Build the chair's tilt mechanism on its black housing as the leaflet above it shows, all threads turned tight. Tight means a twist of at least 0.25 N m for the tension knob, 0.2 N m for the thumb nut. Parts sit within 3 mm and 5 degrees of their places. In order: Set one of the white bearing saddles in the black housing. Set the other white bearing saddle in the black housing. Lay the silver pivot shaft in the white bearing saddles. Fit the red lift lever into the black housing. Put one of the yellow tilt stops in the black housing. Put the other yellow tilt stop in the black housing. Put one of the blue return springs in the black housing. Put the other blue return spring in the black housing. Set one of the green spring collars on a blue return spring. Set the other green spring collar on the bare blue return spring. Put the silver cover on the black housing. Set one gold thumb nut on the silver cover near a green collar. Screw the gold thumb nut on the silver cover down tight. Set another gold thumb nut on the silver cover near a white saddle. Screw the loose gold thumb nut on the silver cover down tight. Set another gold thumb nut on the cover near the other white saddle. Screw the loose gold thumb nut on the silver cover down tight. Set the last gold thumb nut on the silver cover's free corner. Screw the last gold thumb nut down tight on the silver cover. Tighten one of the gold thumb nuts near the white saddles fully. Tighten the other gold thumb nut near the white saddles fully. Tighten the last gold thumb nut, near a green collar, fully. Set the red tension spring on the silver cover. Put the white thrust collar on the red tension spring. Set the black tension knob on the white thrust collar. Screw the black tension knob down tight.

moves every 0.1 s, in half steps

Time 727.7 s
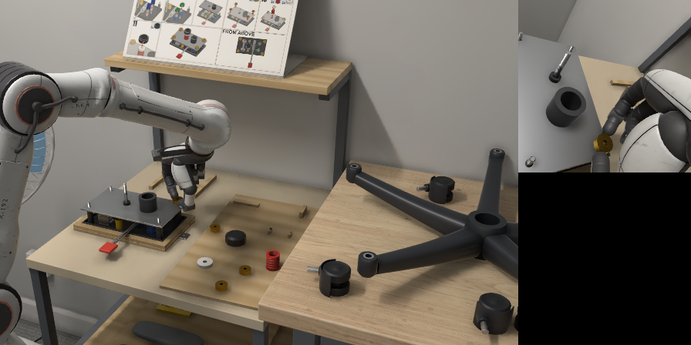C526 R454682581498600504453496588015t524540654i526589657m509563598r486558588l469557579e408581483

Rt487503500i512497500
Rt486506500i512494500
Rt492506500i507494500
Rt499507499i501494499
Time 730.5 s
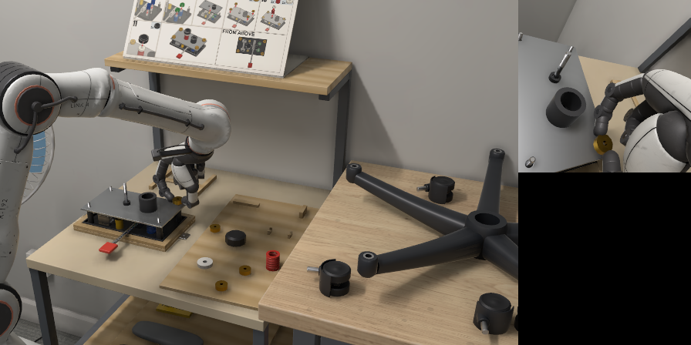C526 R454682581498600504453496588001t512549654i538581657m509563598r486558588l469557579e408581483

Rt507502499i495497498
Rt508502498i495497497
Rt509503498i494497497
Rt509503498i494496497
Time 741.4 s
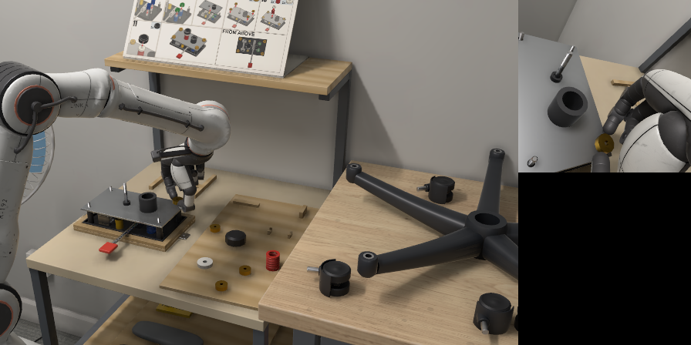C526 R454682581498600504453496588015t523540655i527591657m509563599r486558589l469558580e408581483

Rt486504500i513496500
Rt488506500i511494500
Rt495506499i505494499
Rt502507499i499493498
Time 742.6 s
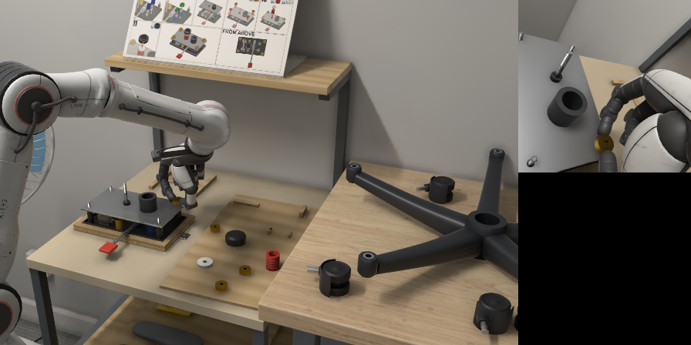C526 R454682581498600504453496588006t517546655i532584656m509563599r486558589l469558580e408581483

Rt508503498i494497498
Rt507504498
Rt503498500i497501500
Rt502496500i499504500
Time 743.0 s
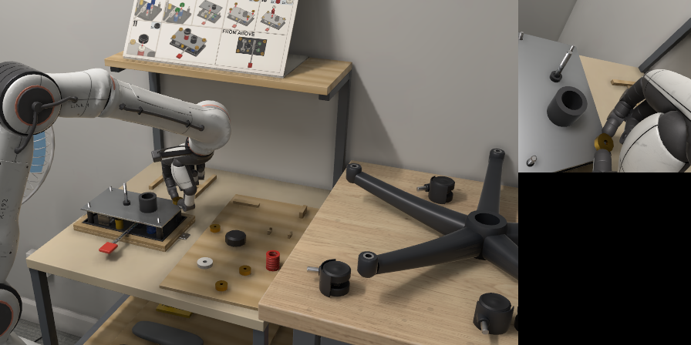C526 R454682581498600504453496588009t523544654i525586656m509563599r486558589l469558580e408581483

Rt501495500i500506500
Rt498496500i503504500
Rt491499500i508501500
Rt486503500i512496500
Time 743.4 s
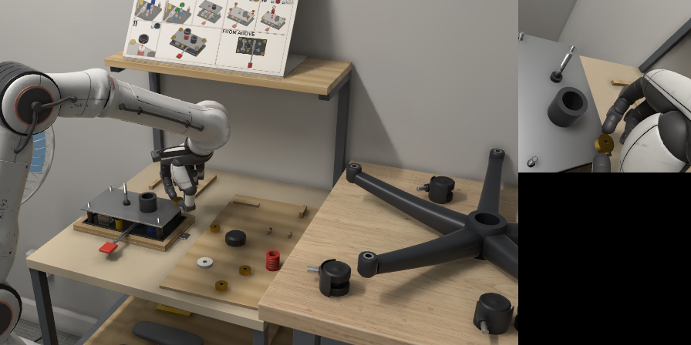C526 R454682581498600504453496588016t521539654i529591656m509563599r486558589l469558580e408581483

Rt486506500i512494500
Rt492507500i507494500
Rt500507499i501494499
Rt504508499i496493498
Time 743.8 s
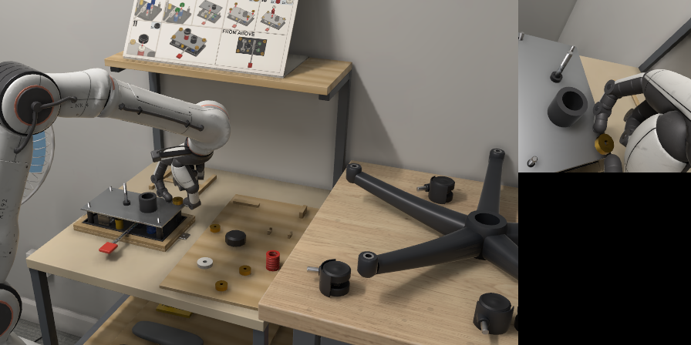C526 R454682581498600504453496588005t508547654i540583656m509563599r486558589l469558580e408581483

Rt505507499i495493498
Rt505504500i497496499
Rt505502499i497497499
Rt506501499i496498499
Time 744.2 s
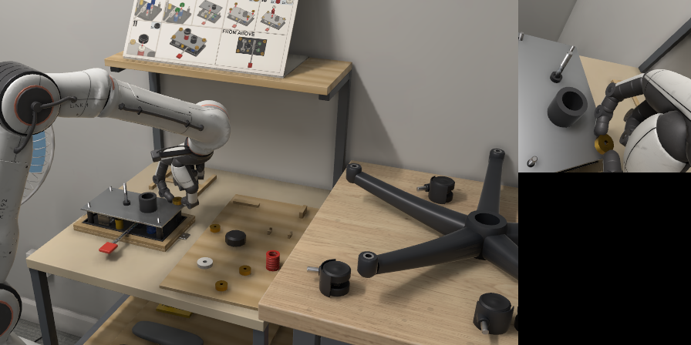C526 R454682581498600504453496588001t511550655i537581656m509563599r486558589l469558580e408581483

Rt508501498i495498498
Rt508502499i494498498
Rt509502499i494498498
Rt509503498i495497498
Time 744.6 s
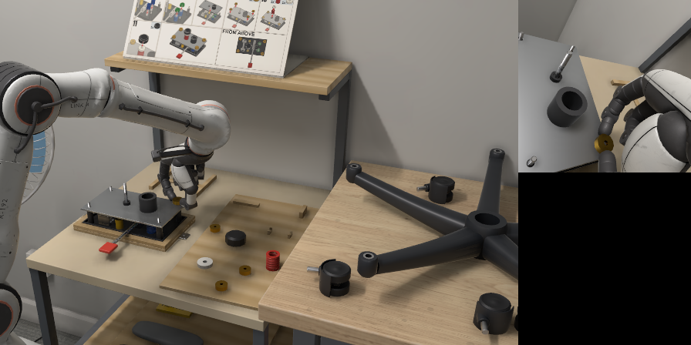C526 R454682581498600504453496588006t517546655i530584657m509563599r486558589l469558580e408581483

Rt508504498i496497498
Rt506504498
Rt503497500i498503500
Rt501494500i499506500
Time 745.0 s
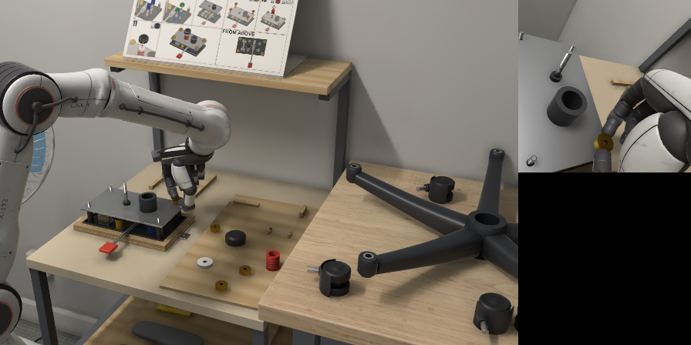C526 R454682581498600504453496588009t524544654i526586656m509563599r486558589l469558580e408581483

Ri501505500
Rt494498500i506502500
Rt488502500i511498500
Rt486506500i513495500
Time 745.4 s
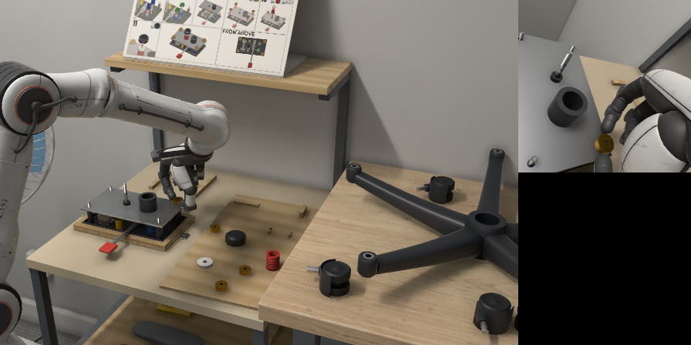C526 R454682581498600504453496588015t517540655i532590657m509563599r486558589l469558580e408581483

Rt489506500i509494500
Rt497506500i503494500
Rt503507499i498493498
Rt505508499i495492498
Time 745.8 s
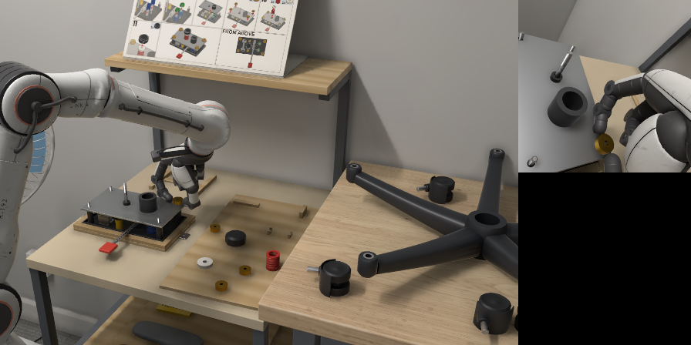C526 R454682581498600504453496588003t509548654i540582656m509563599r486558589l469558580e408581483

Rt505505499i496495498
Rt505503499i497497499
Rt506502499i497498499
Rt507502499i496498498
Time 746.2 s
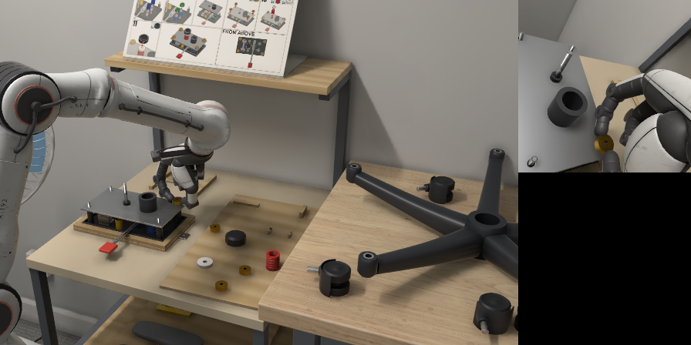C526 R454682581498600504453496588002t512549655i537581656m509563599r486558589l469558580e408581483

Rt507502499i494499498
Rt509502498i494498498
Rt509502498i494498498
Rt508503498i495497498
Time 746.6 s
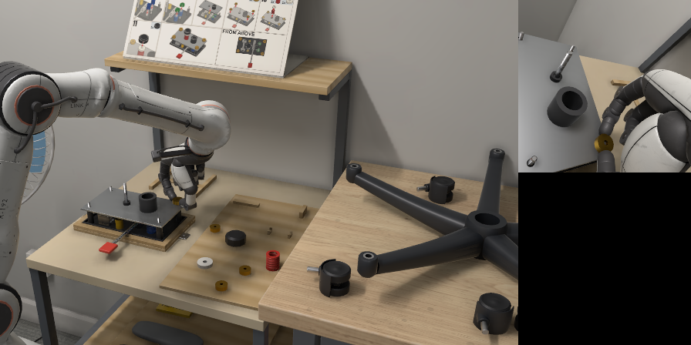C526 R454682581498600504453496588007t519545655i530585657m509563599r486558589l469558580e408581483

Rt507504498
Rt503498500i497502500
Rt502496500i499505500
Rt501495500i500505500
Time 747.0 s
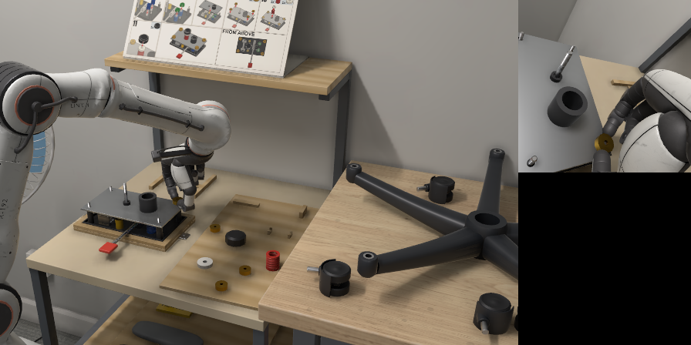C526 R454682581498600504453496588011t524543655i525588656m509563599r486558589l469558580e408581483

Rt497497500i504503500
Rt490500500i509500500
Rt486504500i513496500
Rt487506500i512494500
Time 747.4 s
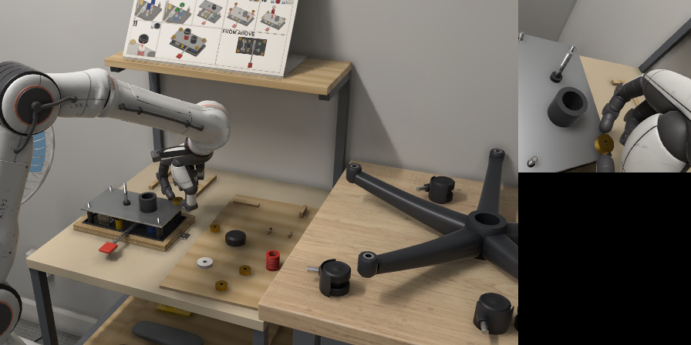C526 R454682581498600504453496588014t514541655i535589656m509563599r486558589l469558580e408581483

Rt494506500i506494500
Rt500507499i499494499
Rt504508499i495493498
Rt506506499i496494498
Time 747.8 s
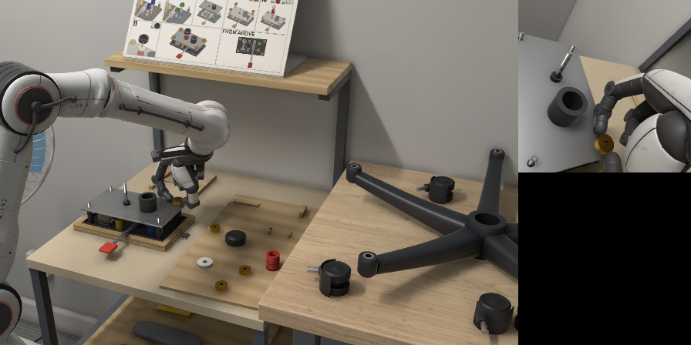C526 R454682581498600504453496588001t510550654i539581656m509563599r486558589l469558580e408581483

Ri497496499
Rt505502499i497497499
Rt506501499i495498498
Rt508501499i495498498
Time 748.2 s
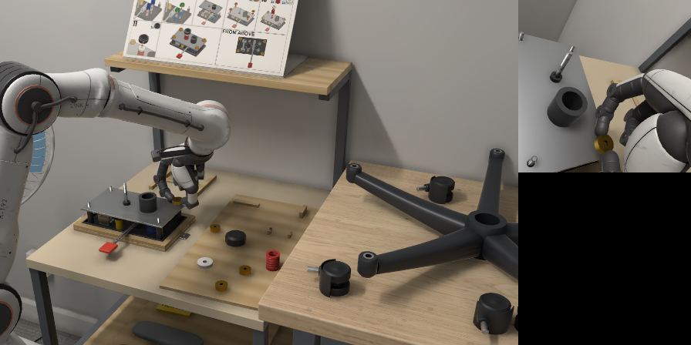C526 R454682581498600504453496588002t512549655i536582656m509563599r486558589l469558580e408581483

Rt508502498i494498498
Rt509502498i494498498
Rt509503498i495497498
Rt508504498i496497498
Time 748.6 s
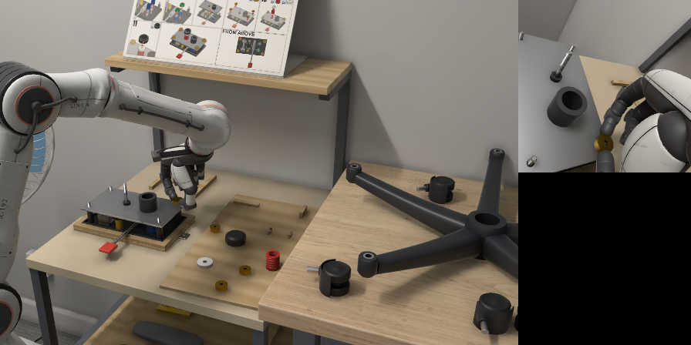C526 R454682581498600504453496588008t520545655i528585656m509563599r486558589l469558580e408581483

Rt504499500i497501500
Rt502497500i498504500
Rt501495500i499506500
Rt499496500i502504500
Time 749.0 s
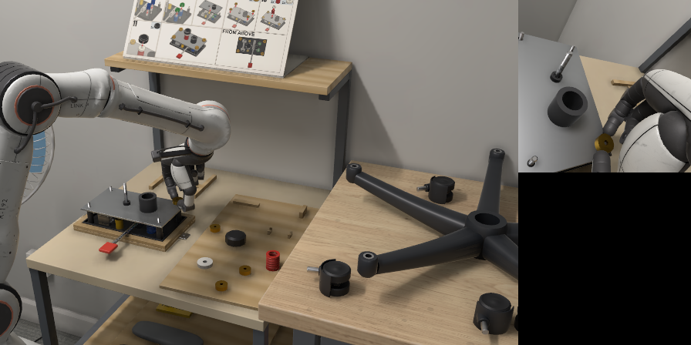C526 R454682581498600504453496588013t524542654i525589656m509563599r486558589l469558580e408581483

Rt493498500i507501500
Rt487503500i512497500
Rt486506500i513494500
Rt491506500i508494500
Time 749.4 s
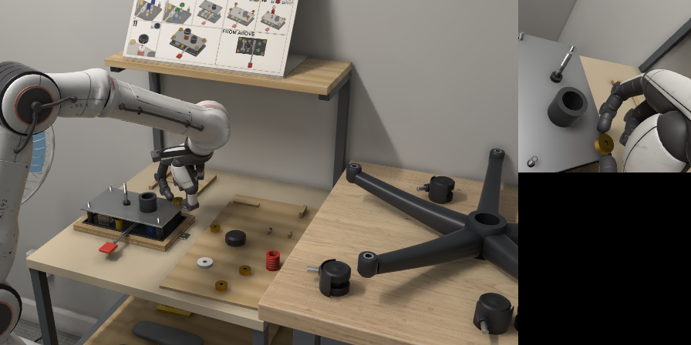C526 R454682581498600504453496588011t511543655i538588657m509563599r486558589l469558580e408581483

Rt498506500i502494499
Rt503507499i497493498
Rt505508499i495493498
Rt505504499
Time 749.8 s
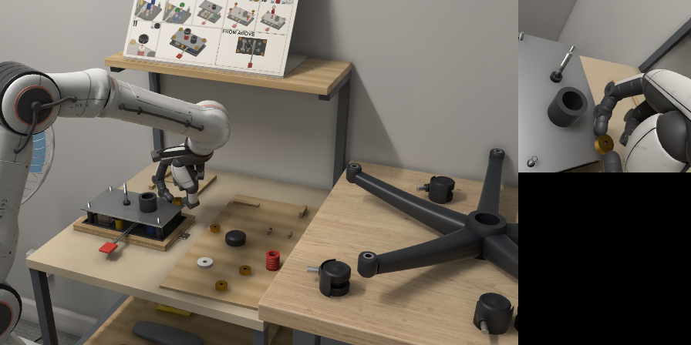C526 R454682581498600504453496588000t510550654i538581656m509563599r486558589l469558580e408581483

Rt505503499i497497499
Rt506502499i497498499
Rt507502499i495498498
Rt508501498i494499498
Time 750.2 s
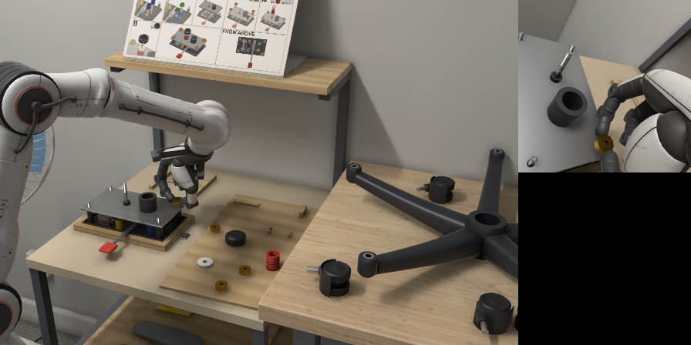C526 R454682581498600504453496588003t513548655i535582657m509563599r486558589l469558580e408581483

Rt509502498i494498498
Rt509503498i495497498
Rt508504498i495497498
Rt507505498
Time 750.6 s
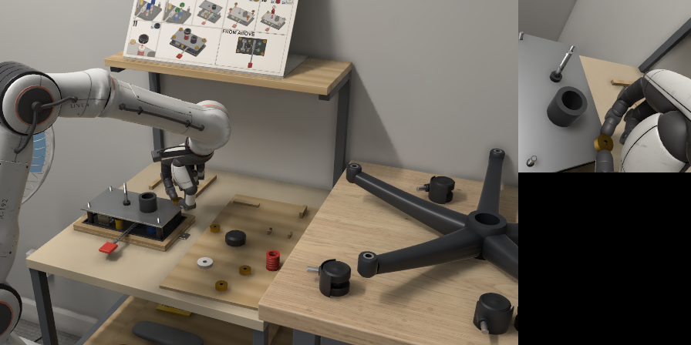C526 R454682581498600504453496588008t521545655i527585656m509563599r486558589l469558580e408581483

Rt503498500i498502500
Rt502495500i500505500
Rt500495500i501505500
Rt495497500i505503500
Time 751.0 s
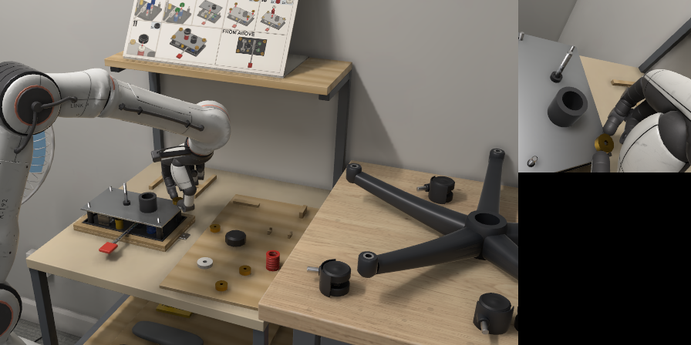C526 R454682581498600504453496588015t524541655i526590656m509563599r486558589l469558580e408581483

Rt489501500i510499500
Rt486505500i513496500
Rt488506500i511494500
Rt495506500i504494500
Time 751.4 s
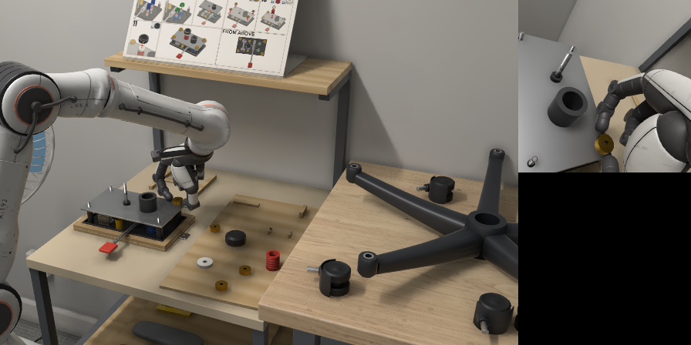C526 R454682581498600504453496588010t509544655i540587656m509563599r486558589l469558580e408581483

Rt501507499i498493499
Rt505508499i495492498
Rt506505499
hold
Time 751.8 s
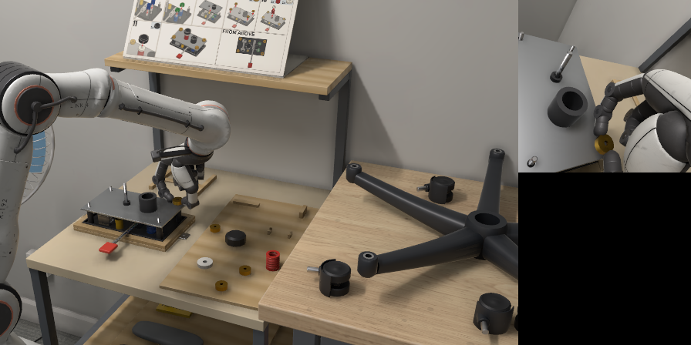C526 R454682581498600504453496588000t510550654i538580656m509563599r486558589l469558580e408581483

Rt505502499i496498498
Rt506502499i495498498
Rt508501499i494499498
Rt509502498i494498498
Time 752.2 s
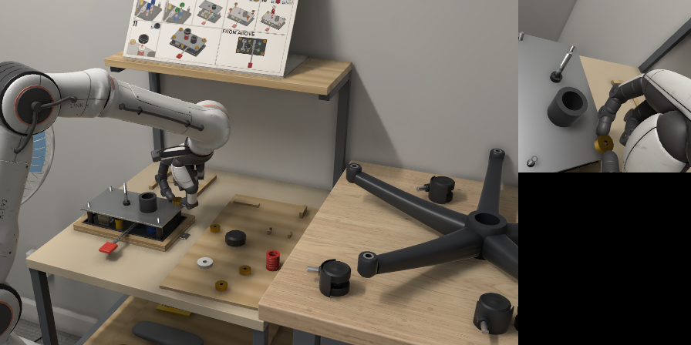C526 R454682581498600504453496588004t514548655i534583656m509563599r486558589l469558580e408581483

Rt509502498i494498498
Rt509503498i495497498
Rt508504498i497496498
Rt504499500i498501500
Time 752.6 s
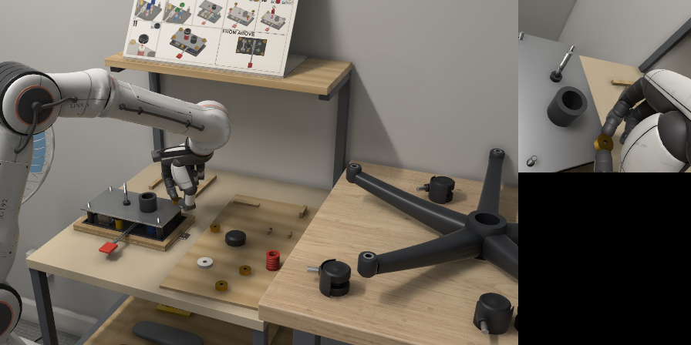C526 R454682581498600504453496588008t522544654i526585656m509563599r486558589l469558580e408581483

Rt502496500i499504500
Rt501495500i500506500
Rt497496500i502504500
Rt492499500i508501500
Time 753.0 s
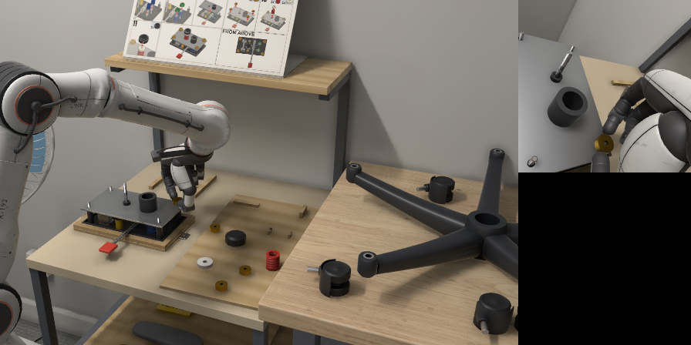C526 R454682581498600504453496588016t524540655i526591657m509563599r486558589l469558580e408581483

Rt486503500i512496500
Rt487506500i513494500
Rt492507500i507494500
Rt499507500i500494499
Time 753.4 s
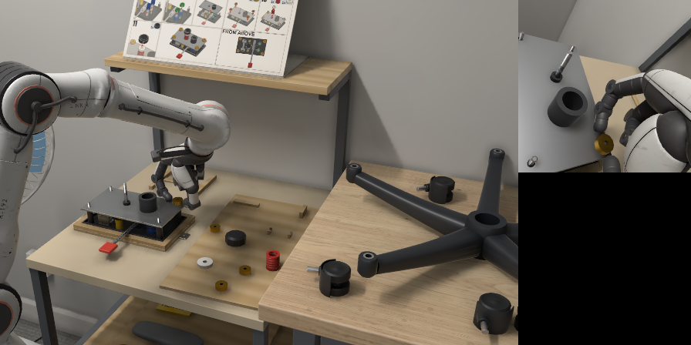C526 R454682581498600504453496588008t508545655i541585657m509563599r486558589l469558580e408581483

Rt504508499i496493498
Rt505507499i495493498
Rt505504499i497496499
Rt505502499i497497499
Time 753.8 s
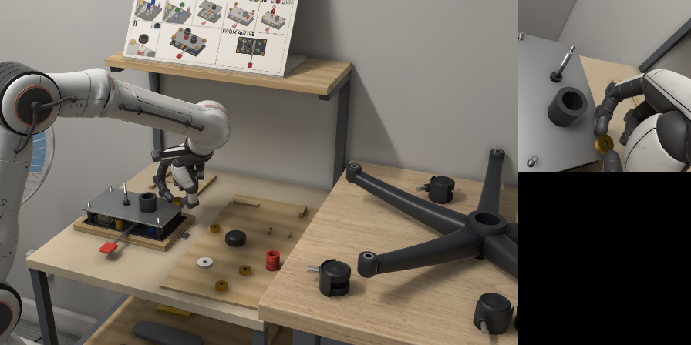C526 R454682581498600504453496588000t511550655i537581656m509563599r486558589l469558580e408581483

Rt506502498i496498498
Rt507501498i495498498
Rt508502498i494498498
Rt509502498i494498498
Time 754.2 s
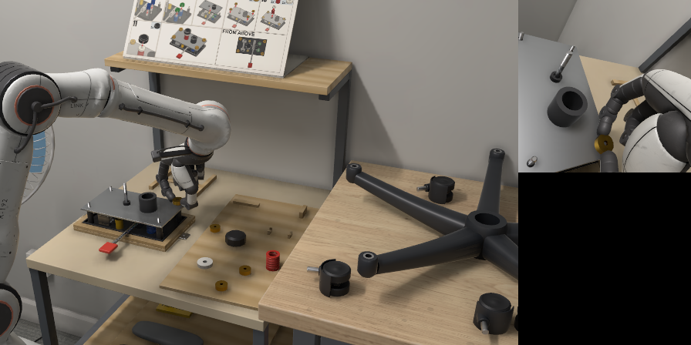C526 R454682581498600504453496588005t515547654i532583656m509563599r486558589l469558580e408581483

Rt509503498i495497498
Rt508504498i496497498
Rt507505498
Rt503497500i498503500
